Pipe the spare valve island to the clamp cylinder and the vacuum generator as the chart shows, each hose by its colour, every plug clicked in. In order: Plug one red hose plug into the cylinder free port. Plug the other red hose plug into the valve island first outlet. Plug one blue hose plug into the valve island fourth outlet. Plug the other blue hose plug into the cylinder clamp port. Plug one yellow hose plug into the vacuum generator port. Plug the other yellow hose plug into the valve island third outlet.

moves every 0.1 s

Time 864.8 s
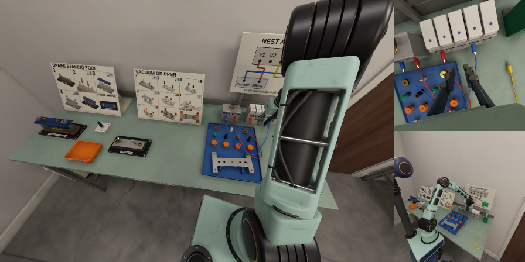C553 R595637371502597523599501489027e545516303

R550501484501499499500e527505503
R550502484501498499500e527506503
R550502484502498500500e529507501
R550502484502499500500
R550502484501499499503
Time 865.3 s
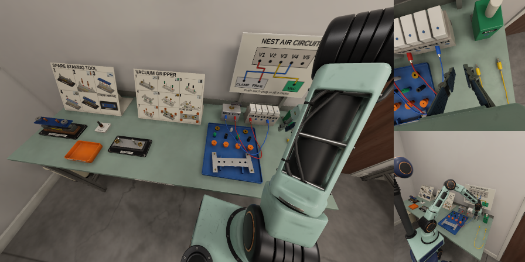C553 R620638363501597525600501492027e561520304

R550502484501499499500
R548503485502499499500
R546507485
R541509486
R529508491
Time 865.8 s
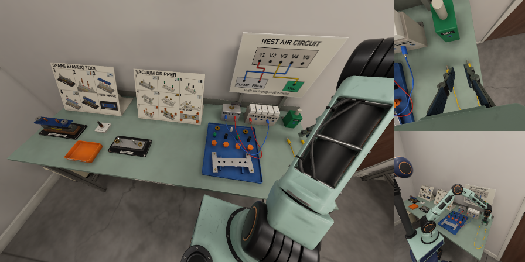C553 R648641353502596527600500494030e578528304

R516505495
R507502498
hold
R500500500500500500500
R500500500
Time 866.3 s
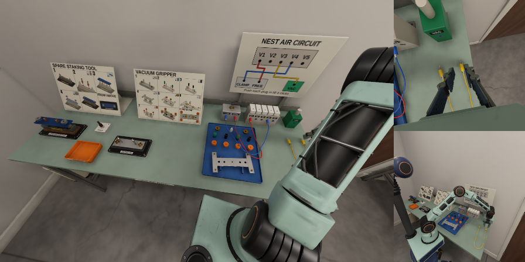C553 R653642352502596527600500494030e581530304

hold
hold
R501508499500500500497e501505504
R503518498
R503527498500500500496
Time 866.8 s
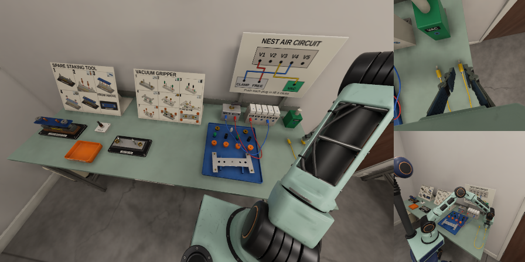C553 R653646351501596527600500494027e583532305

R502528499
R500522499
R501512499
R500504500
hold
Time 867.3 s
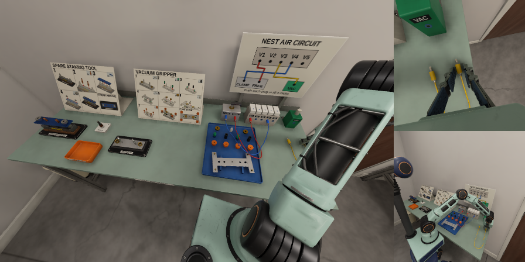C553 R654655351502596527600500494025e586536306

hold
R500501500500499500494
hold
hold
R499501501
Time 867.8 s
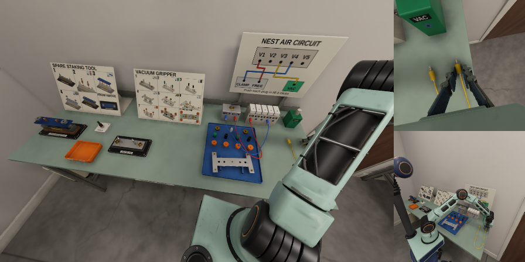C553 R654655351502596527600500495019e586536306

R499501501500500500481
hold
hold
hold
R500499501
